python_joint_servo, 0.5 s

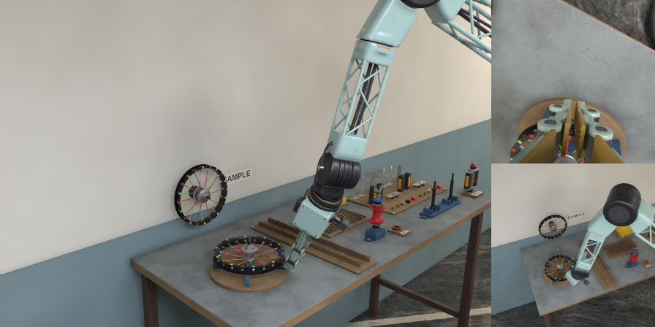R joints -10 53 113 -100 19 -51, 830 38 67, 33 -26 -91, 38 92 -13, 5. Torso joints 260. Base. Camera 802 1319 733, 12 -95 -28, -99 -12 0
arm.servo_j([-0.181, 0.929, 1.977, -1.748, 0.325, -0.886])
arm.gripper.move(0.005)
torso.move(0.260)
base.move(0.000, 0.000, 0.000)

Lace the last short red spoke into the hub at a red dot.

arm.servo_j([-0.170, 0.933, 1.949, -1.709, 0.321, -0.940])
arm.gripper.move(0.000)
